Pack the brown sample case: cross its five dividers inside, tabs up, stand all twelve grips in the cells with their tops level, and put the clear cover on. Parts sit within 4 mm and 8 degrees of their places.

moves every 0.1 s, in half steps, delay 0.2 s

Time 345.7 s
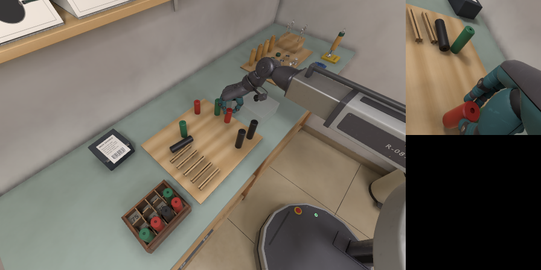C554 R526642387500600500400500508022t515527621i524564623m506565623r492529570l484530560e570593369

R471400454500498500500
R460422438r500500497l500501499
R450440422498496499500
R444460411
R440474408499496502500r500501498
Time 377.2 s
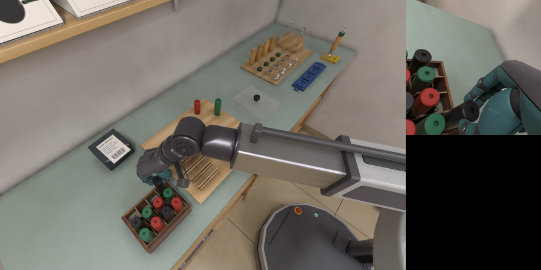C554 R463632305501600500400501498022t515527621i524565623m506564623r492529564l483531557e515583303

R501530503
R501518503
Rt500515496m500494498
hold
hold
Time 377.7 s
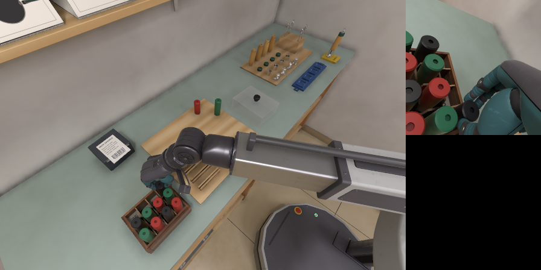C554 R464641305501600500400501498022t516527621i524565623m506564622r492529564l483531557e515590303

Rt501507498i499495499m500497499r500500499
R501500503500502500500t501500500i500501500m500499500r500500501l501500500
Rt501499500m500501500r499500500l499500500
Ri500501500r500500499l499500500
Rt500499500i500501500m500501500r500500499l499500500
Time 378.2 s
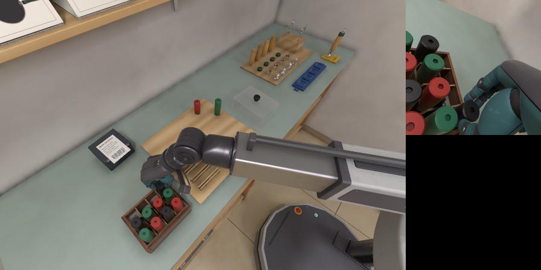C554 R464641305501600501400501498023t515526622i524565623m506565623r492529565l483531557e515590303

R499500502t500499500i500501500m500501500l501500500
Rt500498500i500502500m500502500
hold
R501496503i500501500r500500501l500500501
R503476505t500496500i500505500m500505500r499501507l500500506
R506456513t500493500i500509500m500509500r499501506l500500505
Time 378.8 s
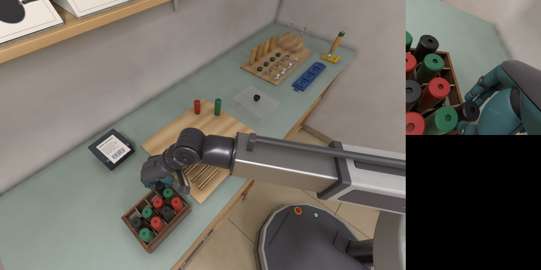C554 R464641305501600501400502499029t515524622i524568623m506568623r492529564l483531556e515590303

R523456546500502500500t500492500i500510500m500510500l500501509
R542468582t500495500i500506500r500501503l500500504
R553482600500502500500t500498500r500501503l500500506
R553492605500504500500r500501503l500500505
R553496605r500501503
